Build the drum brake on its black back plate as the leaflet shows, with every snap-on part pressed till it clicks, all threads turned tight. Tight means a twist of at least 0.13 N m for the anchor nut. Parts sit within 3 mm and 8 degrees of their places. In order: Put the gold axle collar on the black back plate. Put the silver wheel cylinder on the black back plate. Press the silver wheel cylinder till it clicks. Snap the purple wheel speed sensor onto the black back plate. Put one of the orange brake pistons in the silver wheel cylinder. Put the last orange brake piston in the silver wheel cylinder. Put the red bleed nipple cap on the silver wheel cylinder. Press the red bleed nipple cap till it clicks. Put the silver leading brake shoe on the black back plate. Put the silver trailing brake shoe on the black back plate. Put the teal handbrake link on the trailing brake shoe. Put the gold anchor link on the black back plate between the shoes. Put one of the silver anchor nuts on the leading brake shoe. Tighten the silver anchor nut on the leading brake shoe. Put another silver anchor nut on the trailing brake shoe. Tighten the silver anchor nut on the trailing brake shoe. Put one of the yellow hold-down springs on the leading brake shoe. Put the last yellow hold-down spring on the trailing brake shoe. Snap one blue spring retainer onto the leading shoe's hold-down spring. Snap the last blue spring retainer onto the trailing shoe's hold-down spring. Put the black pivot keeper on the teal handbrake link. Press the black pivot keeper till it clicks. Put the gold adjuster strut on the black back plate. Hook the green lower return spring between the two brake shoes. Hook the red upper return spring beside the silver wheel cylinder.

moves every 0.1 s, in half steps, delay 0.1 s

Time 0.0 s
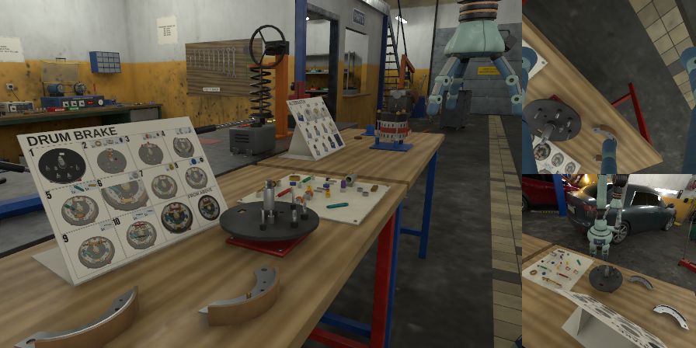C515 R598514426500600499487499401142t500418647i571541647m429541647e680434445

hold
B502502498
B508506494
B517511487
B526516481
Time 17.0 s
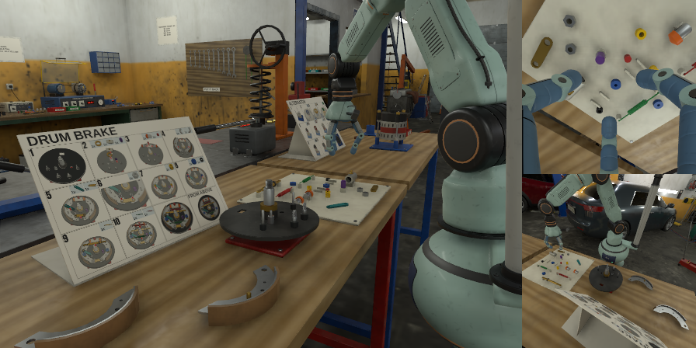C515 R563556537500600499406500533062t500461647i534519647m467520647e582451468

R546548570503528500500
R531554547503518500500
R515550520500508500500
R503534505
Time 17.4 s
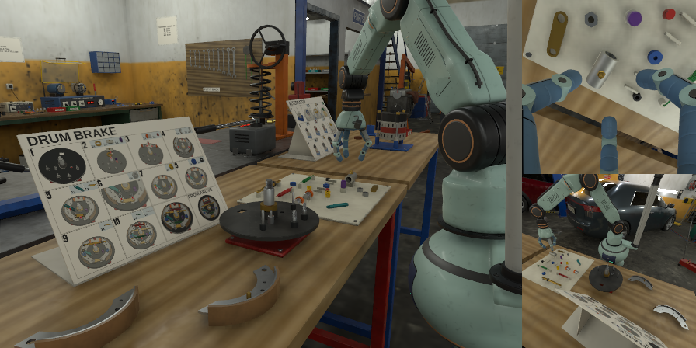C515 R571566550500600499413500549062t500461647i534519647m467520647e584459479

R500516500
R498502499503500500500
hold
R500500500
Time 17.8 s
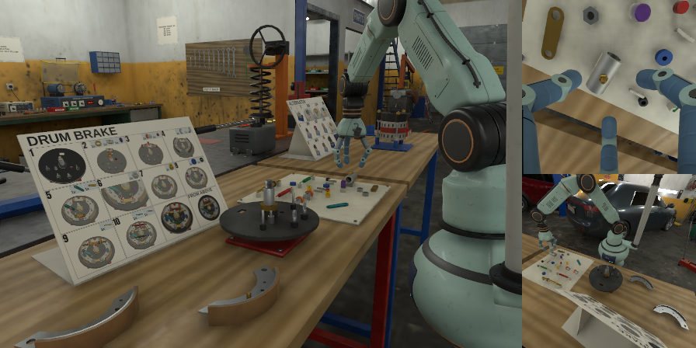C515 R572569551500600500413500550062t500461647i534519647m467520647e584459479

R500508500
R500522500
R498534499
R498540499
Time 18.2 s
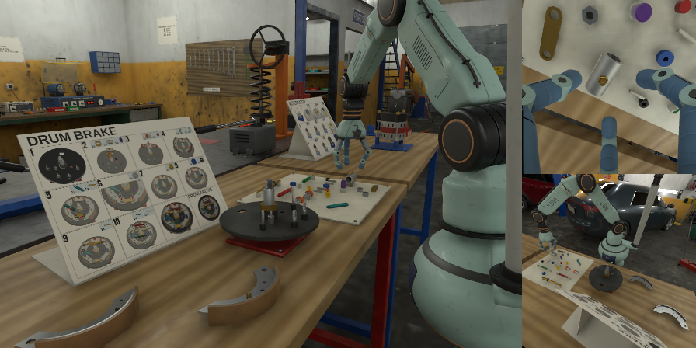C515 R572572551500600500413500550062t500461647i534519647m467520647e583461481

R501536498
R500528500
R500520500
hold
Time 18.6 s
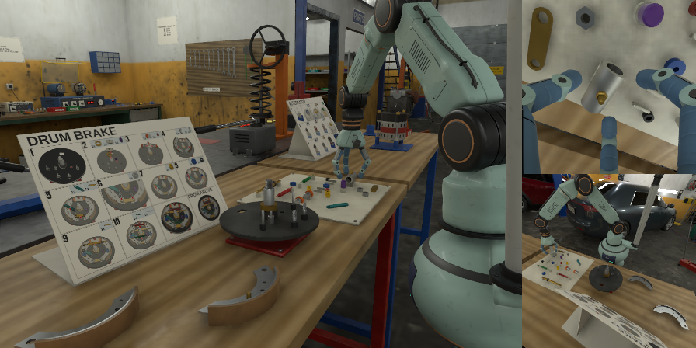C515 R571579551500600500413500550062t500461647i534519647m467520647e583464484

hold
Rt500505500i495497500m504497500
hold
Rt500506500m505497500
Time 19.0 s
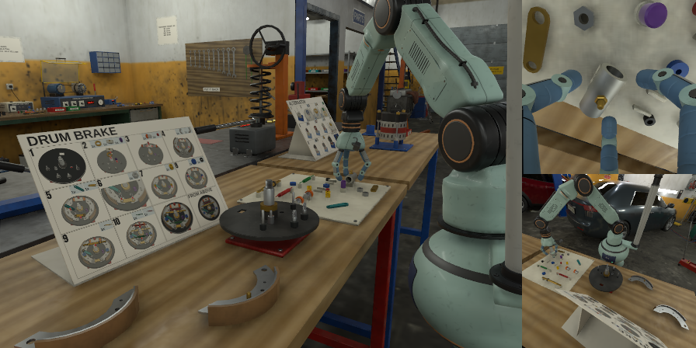C515 R572580551500600500413500550057t500463647i532518647m468518647e583464484

Rt500506500i495497500m505497500
Rt500506500i495497500m505497500
Rt500506500i495497500m505497500
Rt500506500i495497500m505497500
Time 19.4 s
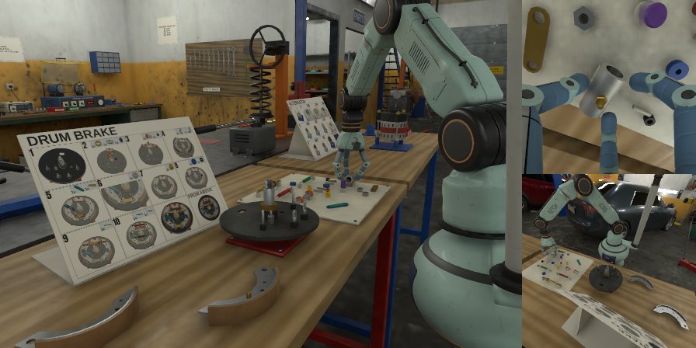C515 R571580551500600500413500550043t500471647i526515647m474515647e583464484

Rt500501500i495497500m505497500
Ri495497500m505497500
Rt500499499i495497499m500500499
Ri494497499
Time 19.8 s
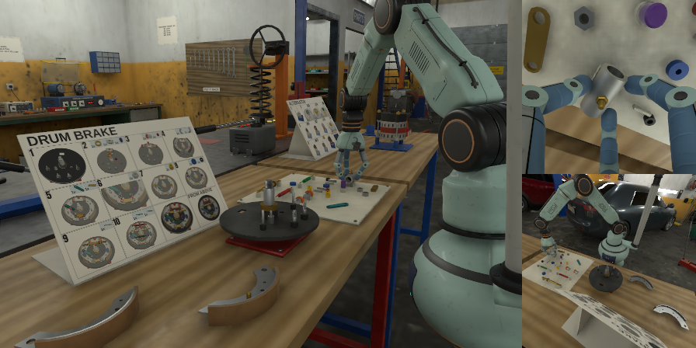C515 R571580551500600500413500550036t500471647i521513647m479513647e583464484

Rt500509497i491494496m510494496
Rt500526489i473484483m529483483
Rt500538477i462477465m542476465
R500498500t500541473i462475460m538475461
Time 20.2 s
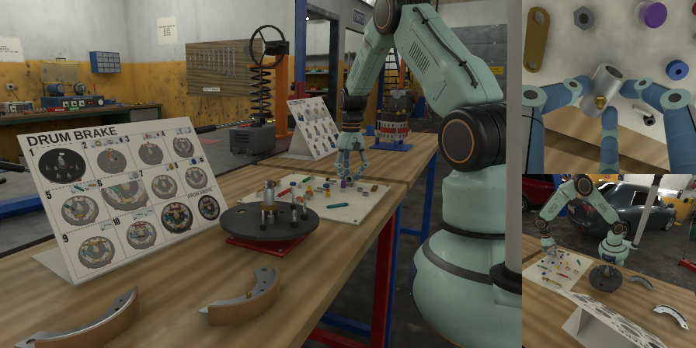C515 R571580551500600500413500550020t500474646i508510643m491510642e583464484

R500490500t500541472i471474466m529475467
R500480500t500539474i470474465m529474466
R500468500
R500464500t500538476
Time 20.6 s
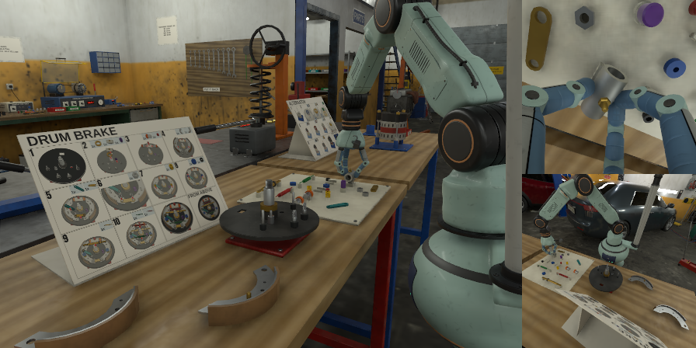C515 R571577551500600500413500550017t500477644i505512642m495512641e583462482

R500476500
hold
hold
R497480495
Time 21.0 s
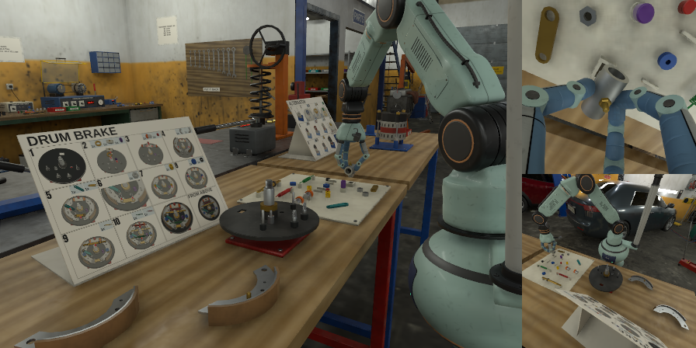C515 R571573551500600500413500550017t500477644i505512642m495512641e583461481

R489460485
R470450467
R451450449502500501500
R439456436500500503500
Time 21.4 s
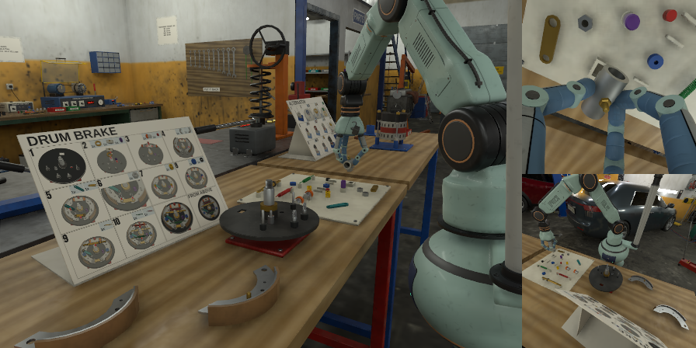C515 R567565546500600501413499550017t500477644i505512642m495512641e582454472

R432468428500500503500
R431476427500500503500
R429482426500500503500
R428486424502500504500
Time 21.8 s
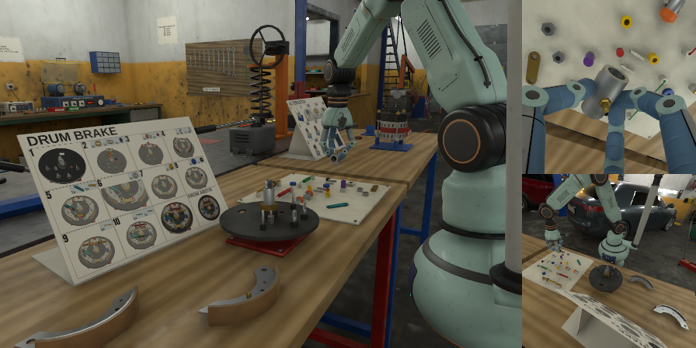C515 R552558530498600502413497550017t500477644i505512642m495512641e579447459

R431488424
R431488424499500504500
R428490424499500504500
R429490426502500504500
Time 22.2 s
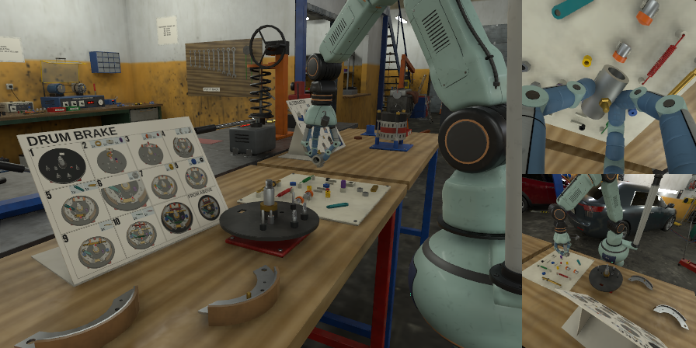C515 R537556513495600503414495550017t500477644i505512642m495512641e577443449

R428490424502500504500
R429490423
R428492424499500504500
R428492424501500506500
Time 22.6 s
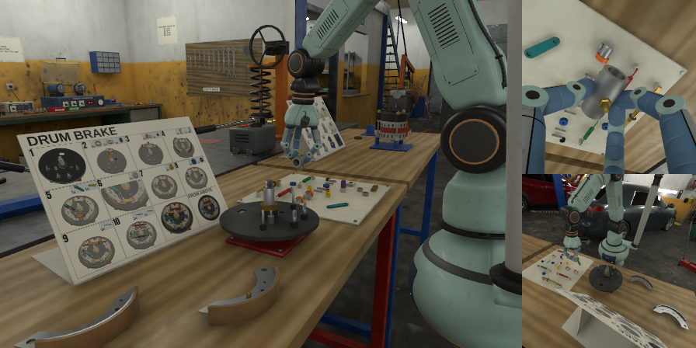C515 R521554496493600504414492550017t500477644i505512642m495512641e575442442

R429490426
R429492423500500503500
R428498424501500506500
R429502426
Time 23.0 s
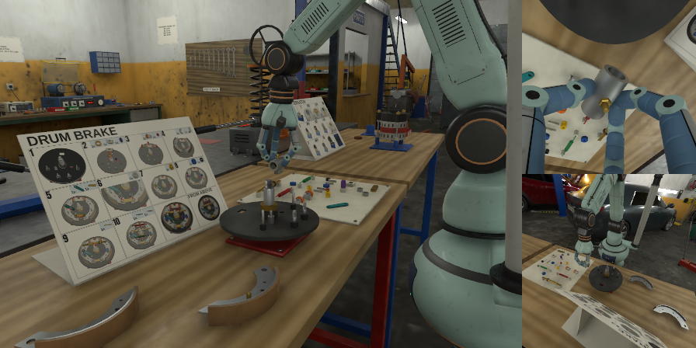C515 R505552479491599506414489550017t500477644i505512642m495512641e571442437

R429506426500500503500
R432518428502500504500
R442530436
R462542458
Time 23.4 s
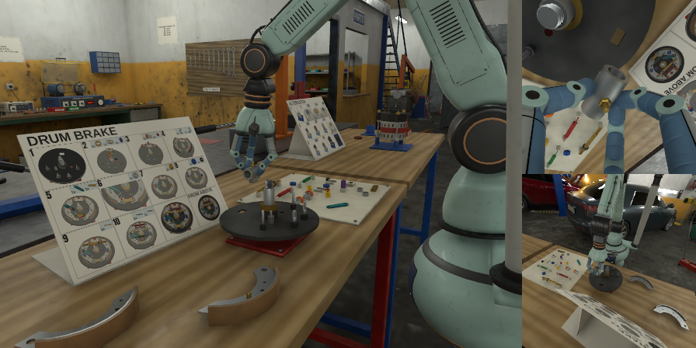C515 R490555462489599507414487550017t500477644i505512642m495512641e563444435

R481552482499498502500
R495550496
R500540500
R500520500
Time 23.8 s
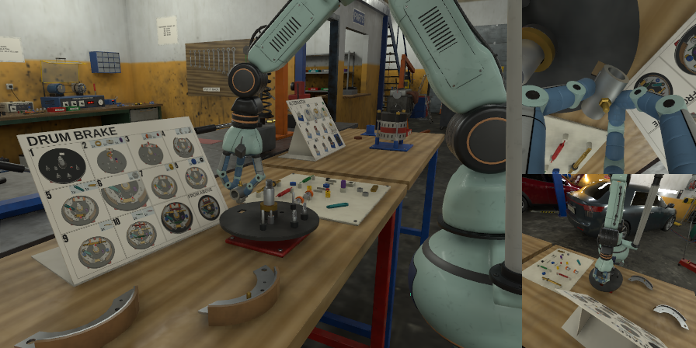C515 R486565458488599507414486549017t500477644i505512642m495512641e557448436

R501506498
hold
hold
R502500501500500503500
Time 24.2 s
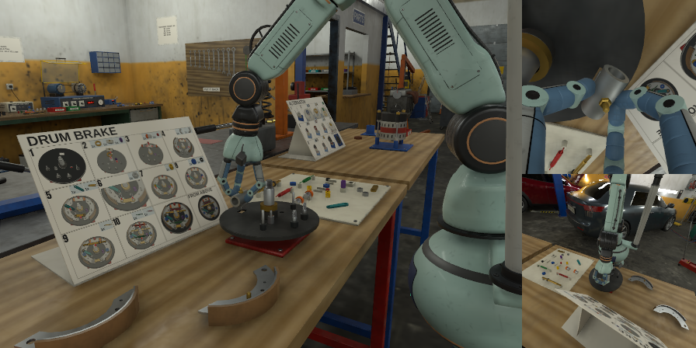C515 R486567458488599507414486549017t500477644i505512642m495512641e556448436

R502504501
R502510501
R500514500
R501516498
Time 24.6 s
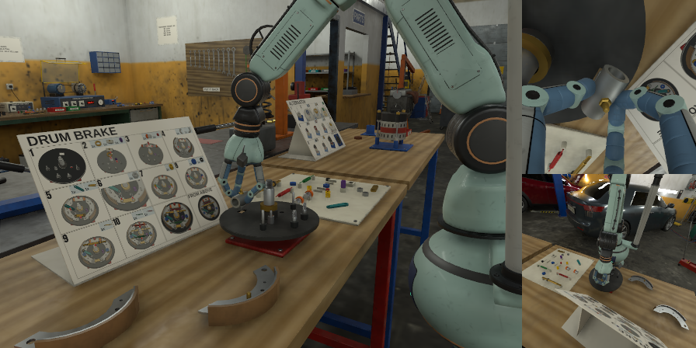C515 R486569458487599507414485549017t500477644i505513642m495513641e556449436

R501514498
R503516500
hold
hold
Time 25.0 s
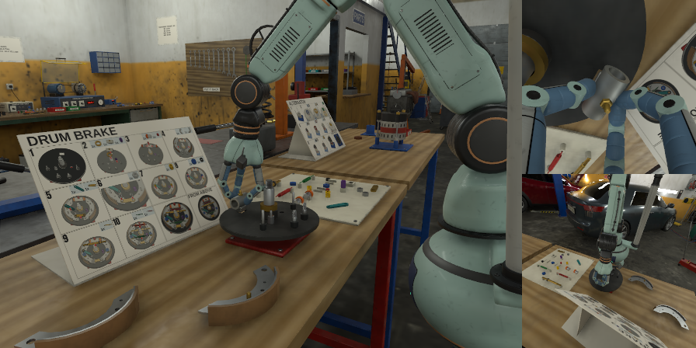C515 R486569459486599507414485549017t500478644i505513642m495513641e556449436

R501508498
R501500498
R503492500
R503486500
R501488498
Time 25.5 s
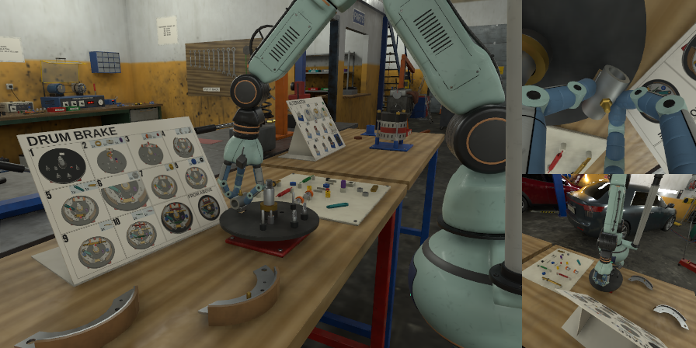C515 R486568458487599507414485549017t500478644i505513642m495513642e557448436

hold
hold
R500502500
R503504500500502503500
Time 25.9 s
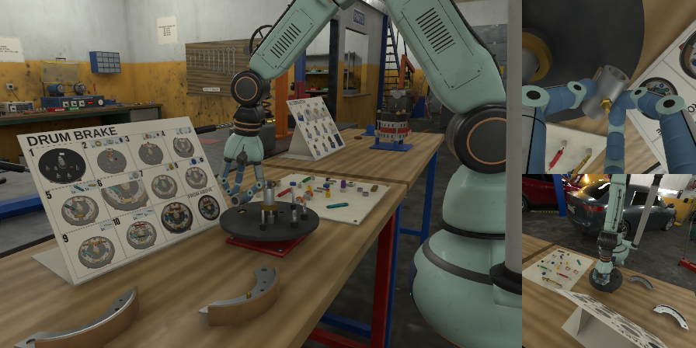C515 R486567458487599507414485549017t500478644i505513642m495513642e557448436

R503508500
R500512500
R501518498
R503518500
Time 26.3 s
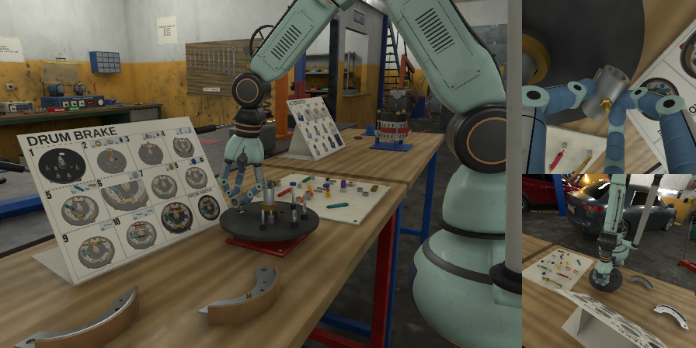C515 R486569458486599507415485550017t500478644i505513642m495513642e556449436

R504516498
hold
hold
R504508498
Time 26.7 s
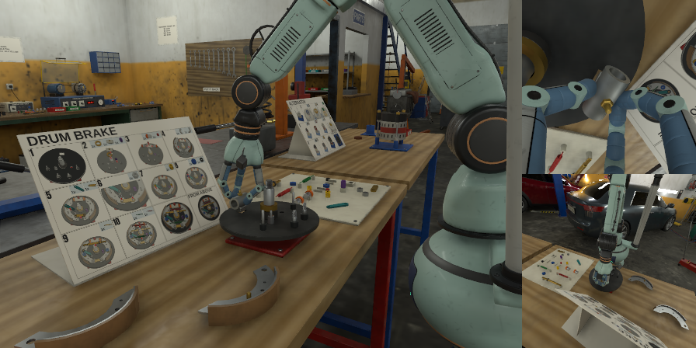C515 R486569458486599507415484550017t500478644i505513642m495514642e556449436

R504500498
R504492498
R503486500
R503488500
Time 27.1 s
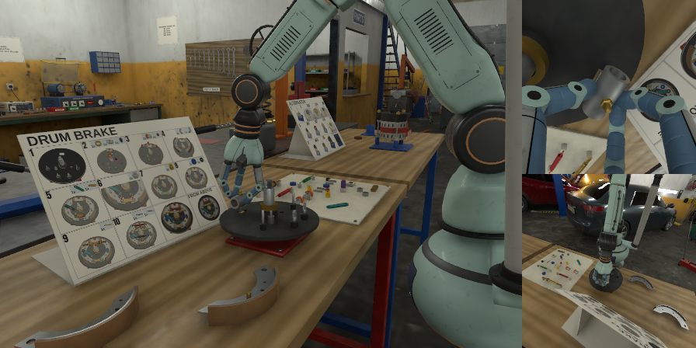C515 R487568458486599507415484550017t500478644i505513642m495514642e557448436

hold
hold
hold
hold
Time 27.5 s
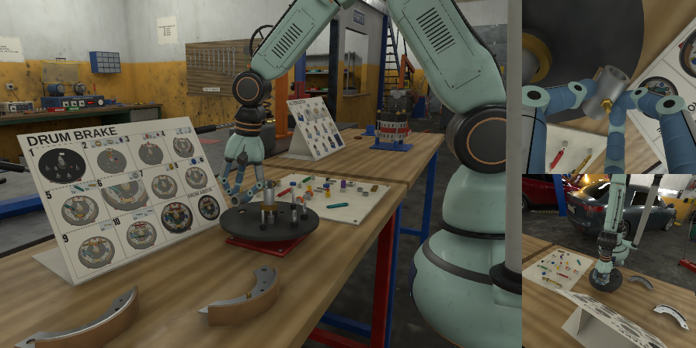C515 R487567458486599507415484550017t500478644i505513642m495514642e557448436

R501502498502500501500
R501504498
R501508498
R501514498
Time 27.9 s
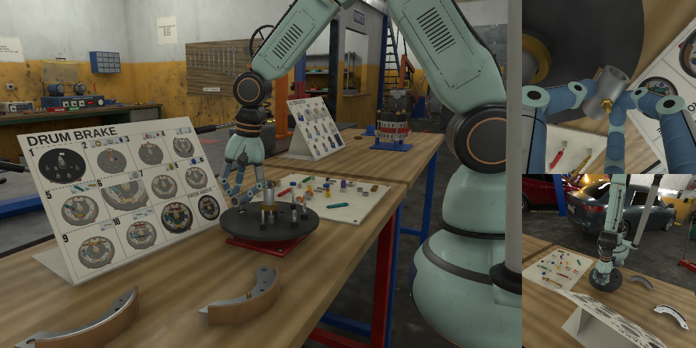C515 R486568458485599508415483550017t500478644i505513642m495514642e557448436

R503518500
R504520498
hold
hold
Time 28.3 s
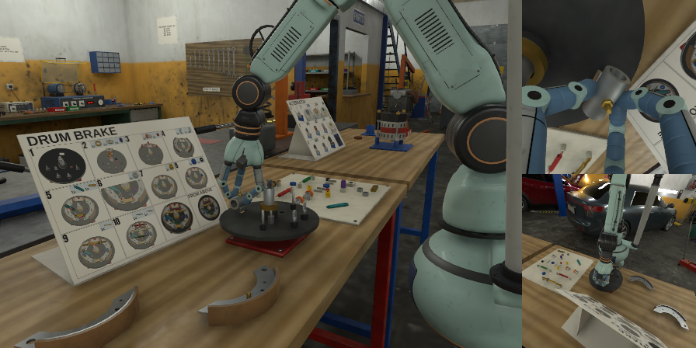C515 R486569458485599507415483550018t500479644i505514642m495514642e556449436

R504508498502498501500
R506500499
R506494499
R506486499
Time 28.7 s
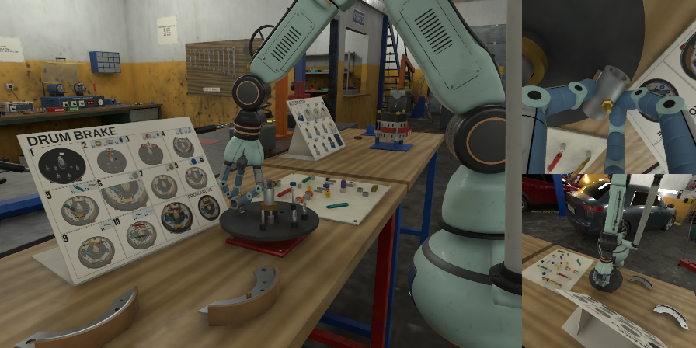C515 R486569458485599508415483550018t500479644i505514642m495514642e557448436

hold
hold
hold
R501502498
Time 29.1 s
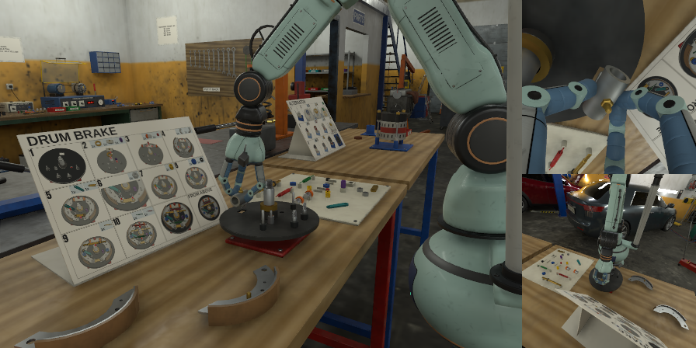C515 R487567458485599508415483549018t500479644i505514642m495514642e558448436

R501504498
R501510498
R503516500
R504520498
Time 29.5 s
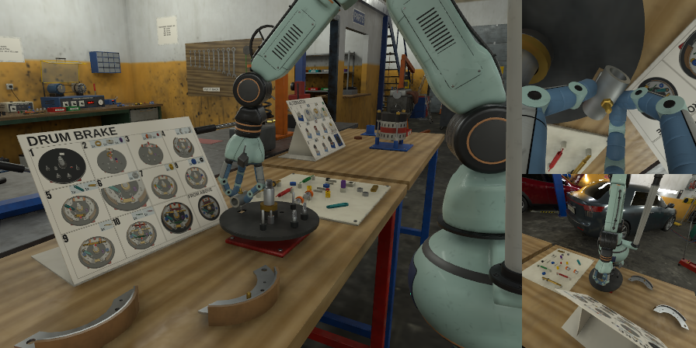C515 R486568458485599507415484549018t500479644i505514642m495514642e557448436

R505520497
R505516497
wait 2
R505508497
R505500497
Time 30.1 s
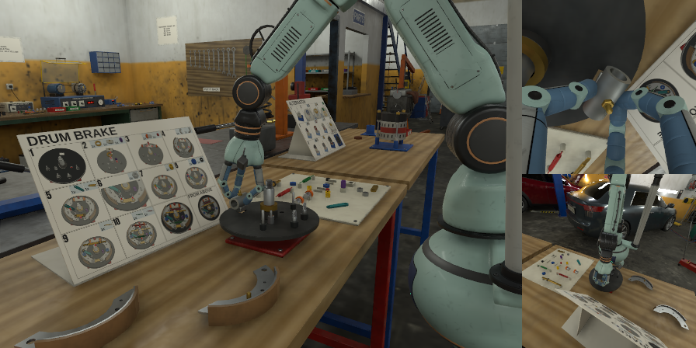C515 R486569458485599507415483549018t500479644i505514642m495514642e556449436

R505494497
R505488497
R507488498
hold
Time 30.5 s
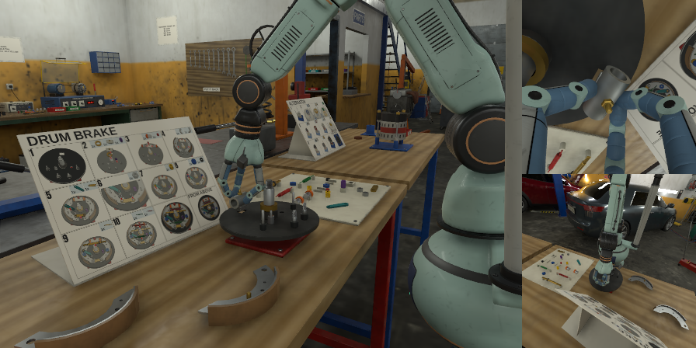C515 R487568458485599508415483549018t500479644i505514643m495514642e558448436

R503498500
hold
R501500498
R500502500498500496500
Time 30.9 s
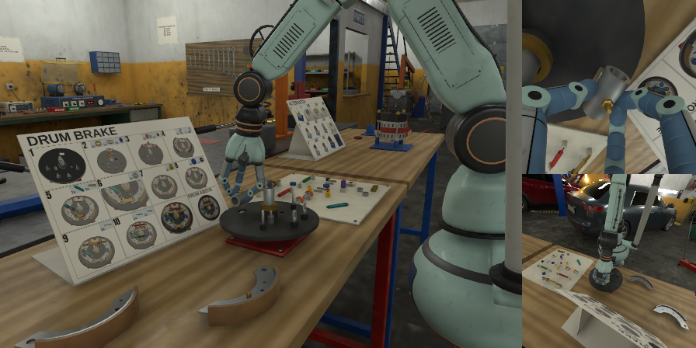C515 R487567458485599508415483549018t500479644i505514643m495514642e558448435

R497504500495502491500
R495504503493502489500
R495502503493500489500
R496502502493500489500
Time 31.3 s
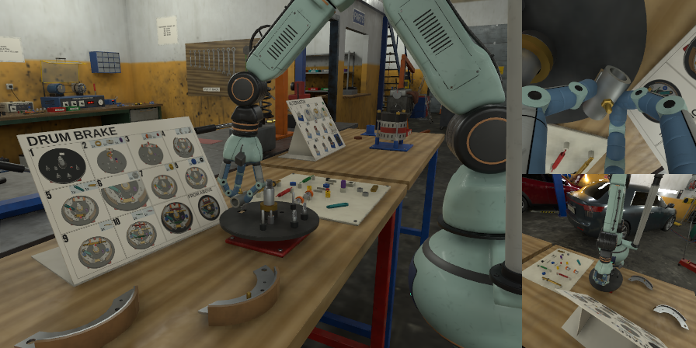C515 R486568458492600504414491550018t500479644i505514643m495514642e554450437

R496504502493500489500
hold
R500500500500500497500
hold
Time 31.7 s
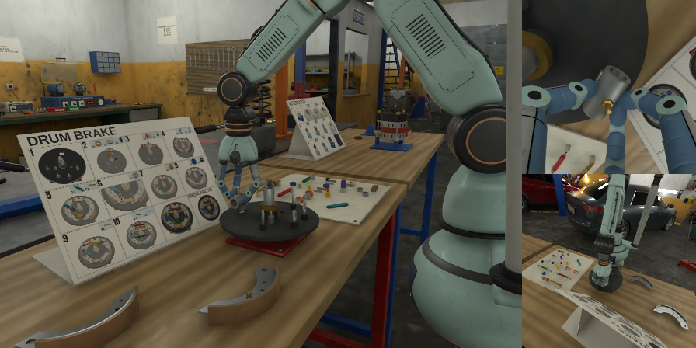C515 R486569459498600500414498551018t500479644i505514643m495514642e552452438

hold
R499504502
R499508502
R500510500
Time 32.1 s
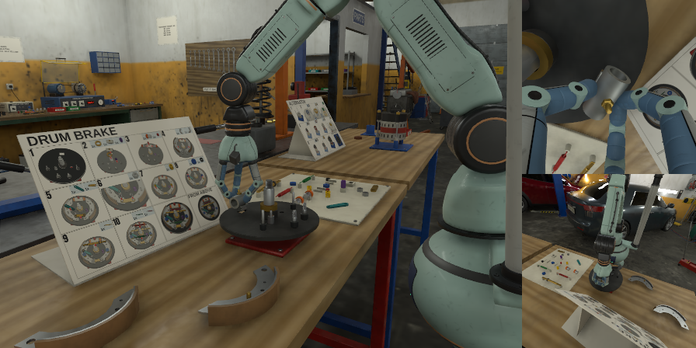C515 R486569459498600501414498551018t500479644i505514643m495514642e551452438

R501510498
hold
hold
R500504500t500535477i469473463m530473465
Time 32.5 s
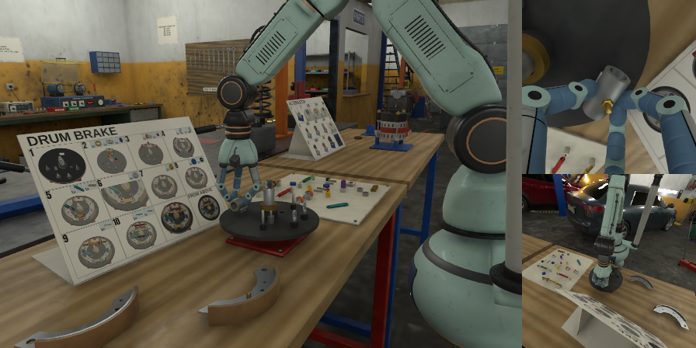C515 R486570459498600501414498551018t500479644i505514642m495514642e551453438

Rt500526485i477478475m522478476
Rt500507497i498491495m502490496
Rt500491502i518502503m482502504
Rt500490502i521504504m479504505
Rt500491502i520505505m479506505
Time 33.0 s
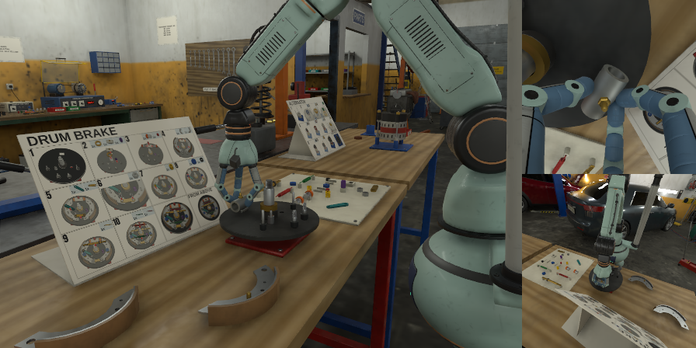C515 R486571458498600501414498551031t500471646i516514644m484514644e551453438

Rt500495501i512502502m487502502
Rt500499500i505500501m495500501
Rt500501500
hold
Rt500501500
hold
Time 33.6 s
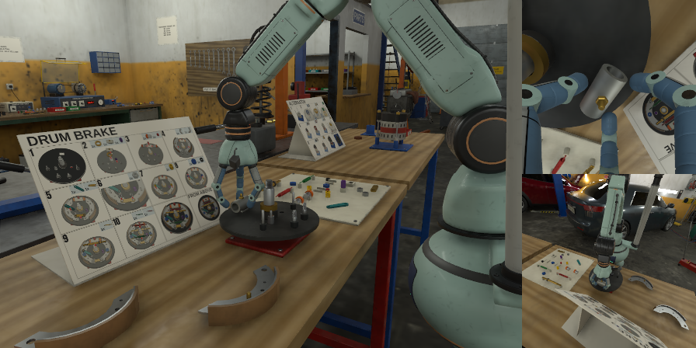C515 R486571459498600501414498551048t500468647i528516647m473516647e550453439

hold
R499500502498498499500
R500500503498498496500t500505500i496497500m505497500
hold
Rt500505500i496498500m505497500
Rt500501500i495498500m505497500
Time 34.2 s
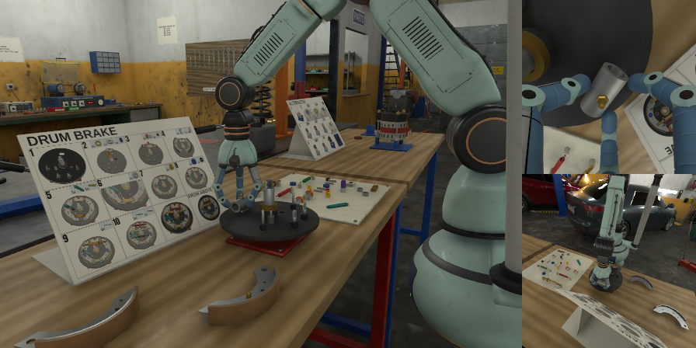C515 R486571459500600500413500550040t500472647i525514647m476514647e550454439

Ri495498500m505497500
Ri495497500m501499500
Ri495497500
Ri495496500
